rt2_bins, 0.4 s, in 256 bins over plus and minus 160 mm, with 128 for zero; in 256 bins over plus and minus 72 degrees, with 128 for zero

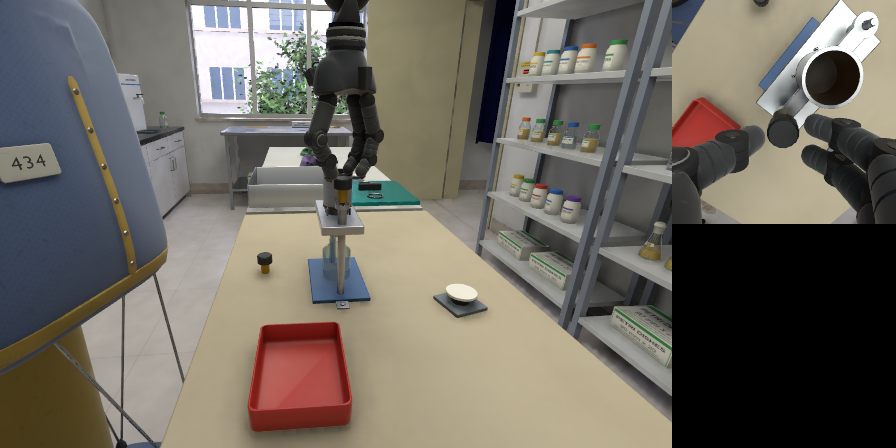R 507 191 253, 1 0 -100, 55 83 1, 33, tips 0 -29 176, 15 27 178, -15 27 178. Base. Camera 626 -398 368, -20 92 -34, 97 22 2

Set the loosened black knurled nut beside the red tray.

0 128 127 117 128 128 128 214 128 129 128 128 122 128 128 123 128 128 128 128
